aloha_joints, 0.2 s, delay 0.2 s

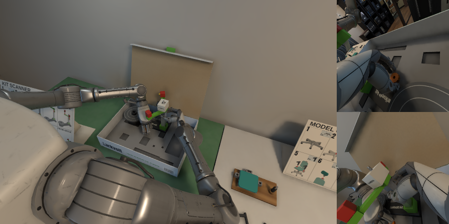R joints 20 39 -38 98 88 -14 35, 636 -94 971, 3 97 -24, 100 -3 1, 18, tips 16 34 134, 25 68 135, 7 68 135, -11 47 60. L joints 52 17 -56 65 90 -83 -89, 575 4 855, -2 -2 -100, 71 71 -3, 39, tips 14 -23 134, 25 -78 135, 7 -79 136, -11 -44 71. Torso joints 873. Base. Camera 19 -368 1678, 65 26 -72, 39 -92 2
[0.902, 0.289, -0.975, 1.138, 1.578, -1.449, -1.555, 0.38, 0.014, -0.023, 0.134, 0.025, -0.078, 0.135, 0.007, -0.079, 0.136, -0.011, -0.044, 0.071, 0.344, 0.676, -0.669, 1.716, 1.534, -0.238, 0.603, 0.17, 0.016, 0.034, 0.134, 0.025, 0.068, 0.135, 0.007, 0.068, 0.135, -0.011, 0.047, 0.060, 0.873, 0.000, 0.000, 0.000]

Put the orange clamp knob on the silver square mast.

[0.899, 0.286, -0.977, 1.131, 1.574, -1.445, -1.562, 0.27, 0.015, -0.030, 0.134, 0.025, -0.072, 0.135, 0.007, -0.071, 0.136, -0.011, -0.043, 0.071, 0.345, 0.676, -0.668, 1.714, 1.538, -0.240, 0.599, 0.03, 0.018, 0.065, 0.121, 0.024, 0.053, 0.130, 0.006, 0.053, 0.129, -0.011, 0.047, 0.060, 0.873, 0.000, 0.000, 0.000]
